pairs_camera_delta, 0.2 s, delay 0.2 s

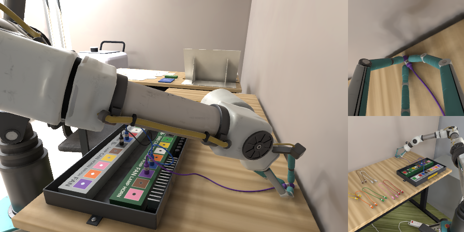R 279 167 510, 65 59 48, -68 73 2, 13, tips 0 -12 199, 13 5 199, -12 5 199. Base. Camera 346, 2 -93 -36

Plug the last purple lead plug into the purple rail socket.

position x=+1 y=-7 z=-3 rotation rx=+0.0 ry=-0.1 rz=+0.1 grip=-13 thumb thumb_x=+0 thumb_y=+5 thumb_z=-2 index index_x=-7 index_y=-2 index_z=-2 middle middle_x=+8 middle_y=-3 middle_z=-3
